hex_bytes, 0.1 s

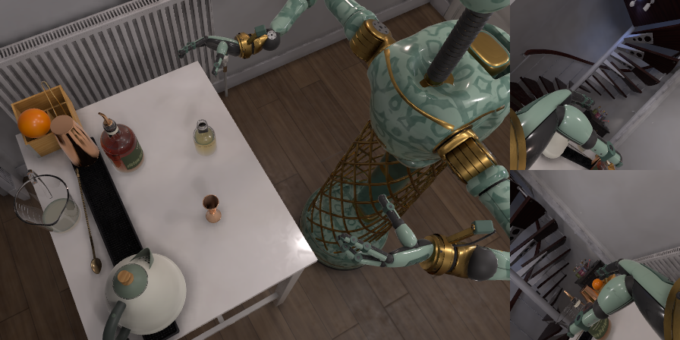R -121 832 670, -55 -4 -83, -83 -2 55, 81, tips 13 -10 103, 18 89 104, 3 90 105. L 188 636 207, -68 -11 72, 72 9 69, 81, tips 13 10 103, 18 -89 104, 3 -89 105. Camera 1084, 2 91 42, 100 -2 0

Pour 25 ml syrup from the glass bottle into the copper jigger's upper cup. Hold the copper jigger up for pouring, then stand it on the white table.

6C379F8048847697F7000800800800800800800800800800800800800800800800000800800800800800800800800800
